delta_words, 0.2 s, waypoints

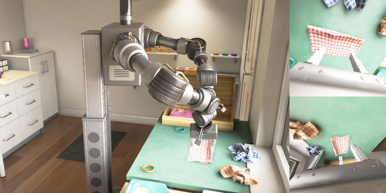R 263 596 1164, 12 87 48, -98 4 18, 80. L 313 639 1368, -2 100 -8, -25 -8 -97, 79. Base. Camera 742, 0 31 95, 100 -1 0

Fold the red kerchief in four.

R right 0 L left 3 down 19 near 1 tipaway 1 tipright 2 close 17 B500500500
